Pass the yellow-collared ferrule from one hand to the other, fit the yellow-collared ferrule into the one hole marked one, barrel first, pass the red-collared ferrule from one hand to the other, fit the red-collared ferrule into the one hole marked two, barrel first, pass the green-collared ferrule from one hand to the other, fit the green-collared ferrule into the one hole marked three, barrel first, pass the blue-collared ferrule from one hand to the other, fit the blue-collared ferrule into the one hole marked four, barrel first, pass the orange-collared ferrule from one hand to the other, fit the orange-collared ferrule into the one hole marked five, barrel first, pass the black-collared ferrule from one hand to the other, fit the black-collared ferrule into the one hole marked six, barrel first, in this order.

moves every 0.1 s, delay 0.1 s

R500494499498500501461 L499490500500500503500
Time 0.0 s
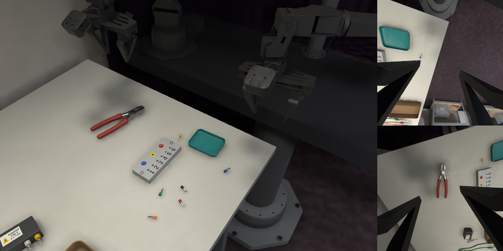C546 R455607417500600501582501443066 L549616370502600500582499442066

R504500497498499501500
R512508494498496500500
R523519489498493500500
R534527484497490500500
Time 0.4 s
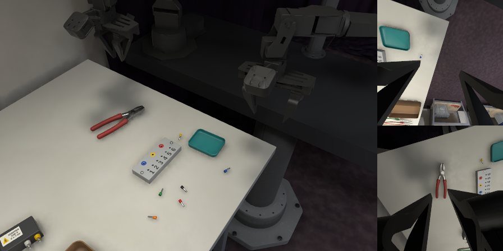C546 R457610416500600500584500445027 L549616370502600500582499442066

R541534480497488501500
R544536477496487501500
R544538476496486501500
R544538475496485501500
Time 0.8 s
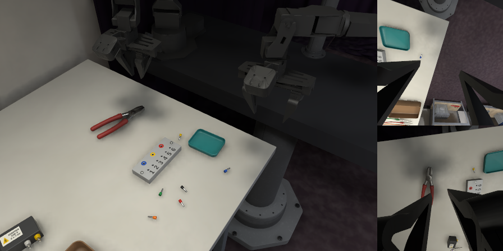C546 R471622409500600498590499457027 L549616370502600500582499442066

R543536474496485501500
R543534471495485502500
R541533471495486502500
R540533471495486502500
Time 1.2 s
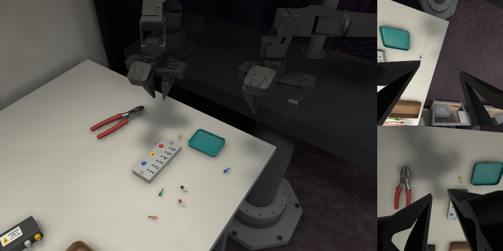C546 R484635402499600495596500473027 L549616370502600500582499442066

R537530472495488501500
R532529475495489501500
R523527482496492500500
R513525490497495500500
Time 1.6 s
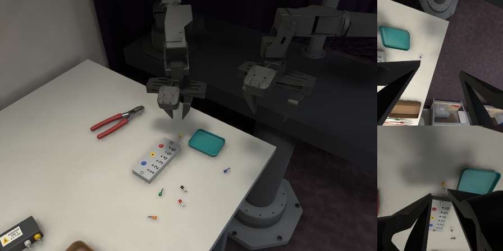C546 R495646396498600492599500485027 L549616370502600500582499442066

R505518495498498500500
R502510498
hold
hold
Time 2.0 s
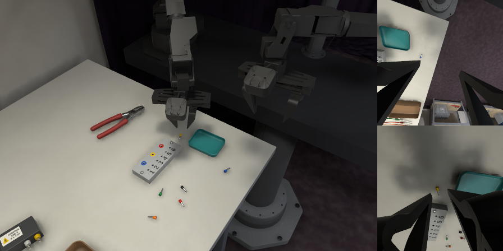C546 R496651395499600491599500486027 L549616370502600500582499442066

hold
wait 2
R498505497499500500490
R496512497
R495515497
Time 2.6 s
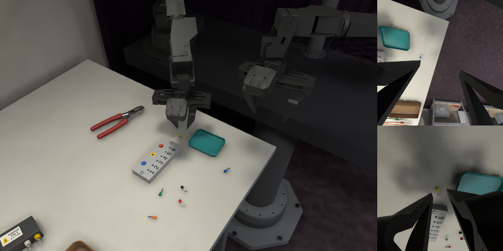C546 R496652395499600491599500486017 L549616370502600500582499442066

R495513497
R497509497
R498507498
R499505499500500500500
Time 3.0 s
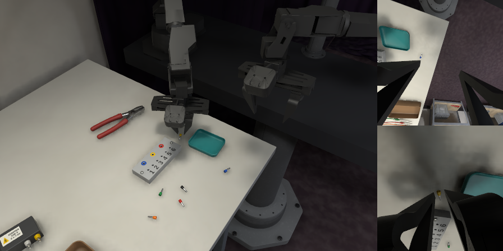C546 R495657394499600491599500486017 L549616370502600500582499442066

R499505500
hold
R499500499500500500500
R499500499500500500496
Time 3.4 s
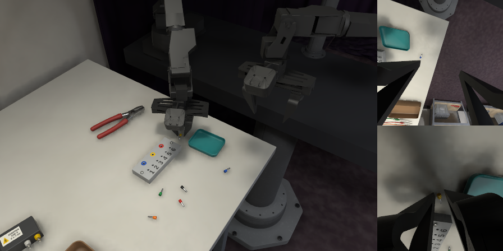C546 R495659395499600492599500486017 L549616370502600500582499442066

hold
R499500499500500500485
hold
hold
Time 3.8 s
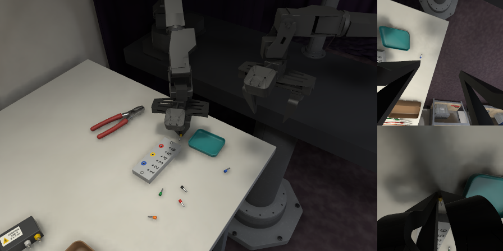C546 R495659395499600492599500486005 L549616370502600500582499442066

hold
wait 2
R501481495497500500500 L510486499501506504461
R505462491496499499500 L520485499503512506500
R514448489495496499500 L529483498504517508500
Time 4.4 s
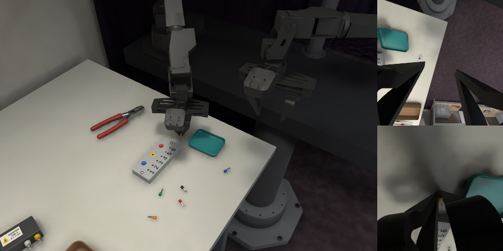C546 R495658395498600493599501486005 L552617371503600501578499437027

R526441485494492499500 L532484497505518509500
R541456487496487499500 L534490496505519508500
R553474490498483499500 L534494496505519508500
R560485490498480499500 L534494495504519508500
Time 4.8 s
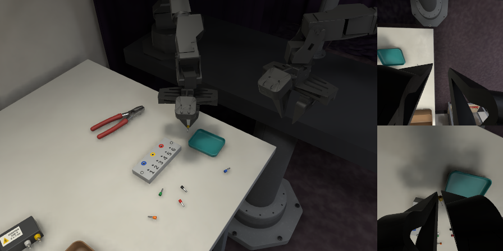C546 R505646393500600492600500498006 L562617370498600507561507421027

R563493490499479499500 L533494496504519508500
R564496490499479499500 L533495496503520508500
R563496489498480499500 L532497496503520508500
R559502489497482499500 L533497496503520509500
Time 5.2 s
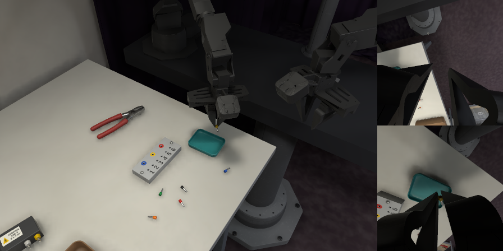C546 R524646391502600492598500521005 L573619369495599512540513409027

R551510491497484499500 L533497496503519509500
R534520495498489499500 L533497496503519509500
R517526497499494499500 L532497496503519509500
R506524497 L532498497503520510500
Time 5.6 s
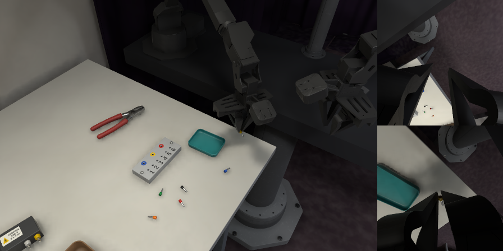C546 R537653390503600492593500535005 L584621368492598517516518403027

R501518496 L532499497502520510500
R500511497499500500500 L532499497502519510500
L531500498502519510500
L527499498502517510500
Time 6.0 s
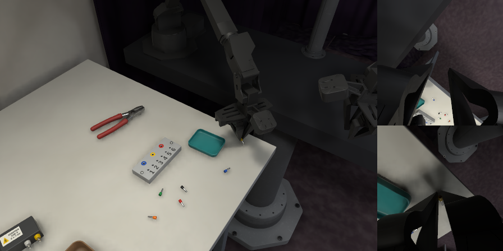C546 R537659390503600492593500536005 L595623367489597522491521403027

L523499498501514509500
L514497498500509507500
L507496499
L502495500500501503500
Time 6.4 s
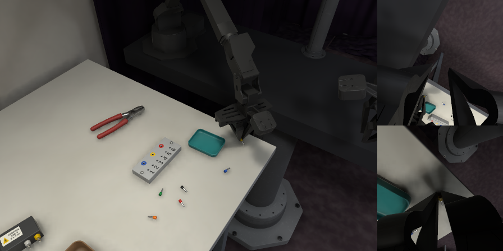C546 R537659390503600492593500536005 L601624366486596525476521405027

hold
R500497497499500499511
hold
hold
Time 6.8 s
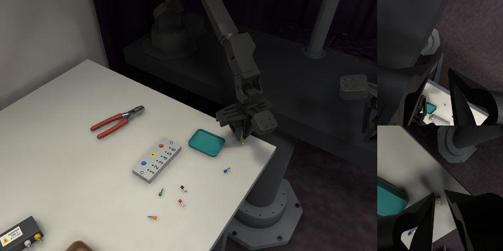C546 R538659390503600493593500536016 L602624367486596525476522405027

R498497496499501500500
R498494496
R500476494497501499500
R501457490495500498500
R496442482493500497500
R488435470491499495511
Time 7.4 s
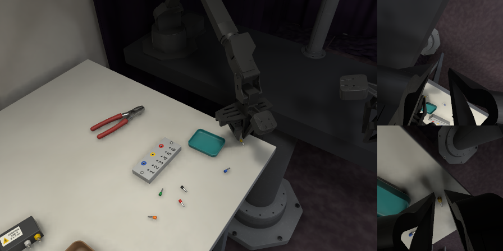C546 R538657391503600494593500536016 L602624367486596525476522405027

R475453460491499495500
R464475453492499496500
R458486449491499496500
R456493450492499496500
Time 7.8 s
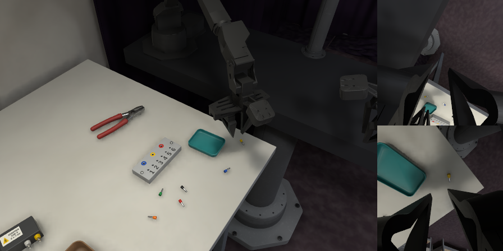C546 R530646380507599487592499539027 L602624367486596525476522405027

R456493451492499496500
R457491451491498496500
R457490451491498496500
R457490451491498496500
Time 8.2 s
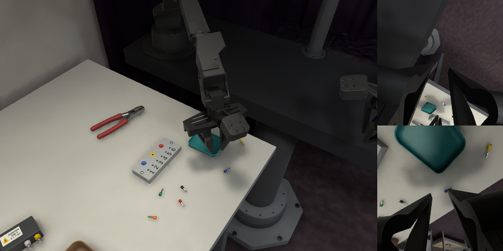C546 R516646365510598481591498541027 L602624367486596525476522405027

R457491451491499496500
R458492453491499496500
R463494457492499497500
R470496462493498497500
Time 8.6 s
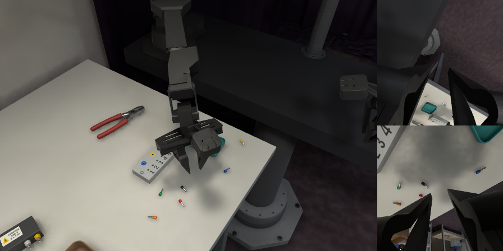C546 R502647351514595474590498543027 L602624367486596525476522405027

R482500471494499498500
R491504480
R499501487
hold
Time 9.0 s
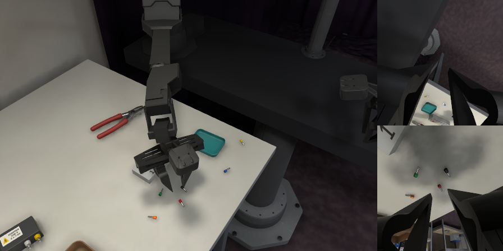C546 R495650343516594470590498544027 L602624367486596525476522405027

hold
hold
hold
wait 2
R504495494497499499490
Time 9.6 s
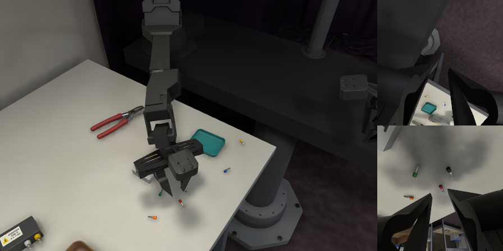C546 R495651342516594470590498544027 L602624367486596525476522405027

R506502493
R507507493
R507508493
R506502493
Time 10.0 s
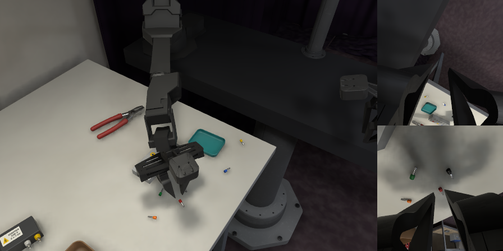C546 R496655341517594470590498544017 L602624367486596525476522405027

R505498493
R504495493
R503495494498500500500
hold
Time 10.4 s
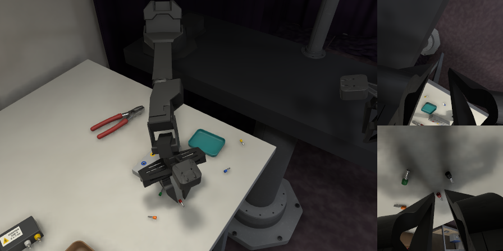C546 R497658341517594470590498545017 L602624367486596525476522405027

R503494496498500500496
hold
hold
hold
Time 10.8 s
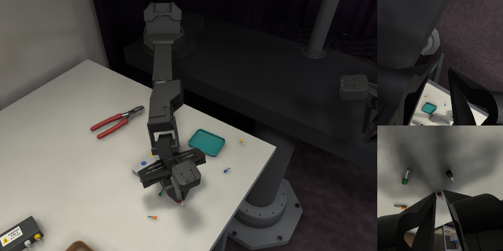C546 R496658341517594470590498544013 L602624367486596525476522405027

R504494496498499500487
hold
hold
hold
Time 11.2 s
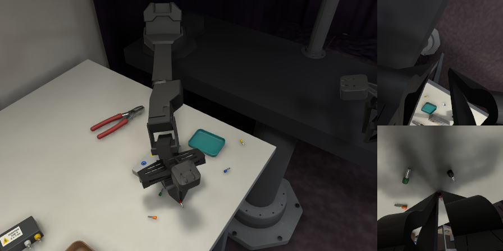C546 R496658340517594469590498544005 L602624367486596525476522405027

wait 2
R502473498497500500500
R502453499496499500500
R511439503495497500500
R523429505494493499500 L498494499
R540437509494488499500
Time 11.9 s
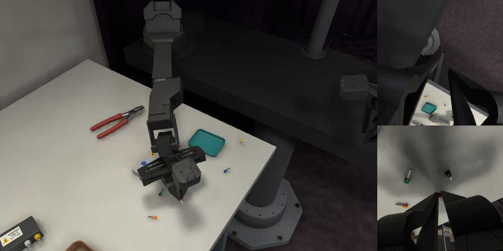C546 R497653342517594470589498545005 L602624367486596525476522405027

R556453514495484499500
R565467517495482499500
R566476517495482499500
R560491516496483499500
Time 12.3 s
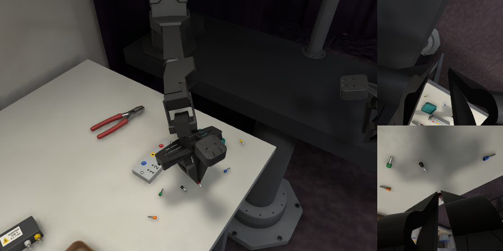C546 R512646347522594473580498559005 L602624367486596525476522405027

R550507515498486499500
R533516510498491499500
R518521504
R506522500
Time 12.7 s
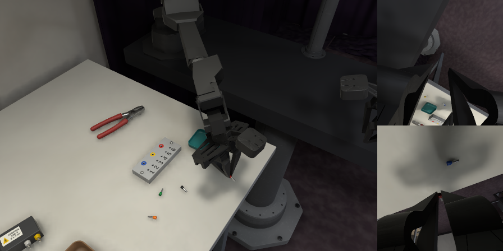C546 R528651353526594476570498571005 L602624367486596525476522405027

R500518499
R500509498
hold
hold
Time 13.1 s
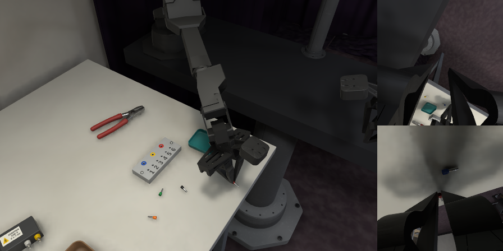C546 R529658353526594477570498571005 L602624367486596525476522405027

hold
R500496498499500499511
hold
hold
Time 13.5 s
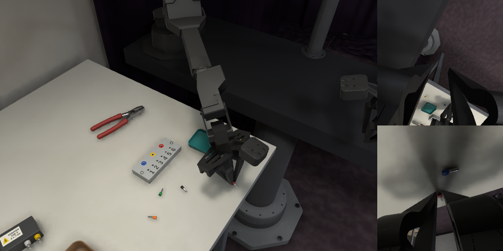C546 R529658354527594477570498571015 L602624367486596525476522405027

hold
R500483495497500500500
R502460493495500499500
R497443491495501500500
R486430490495502501500
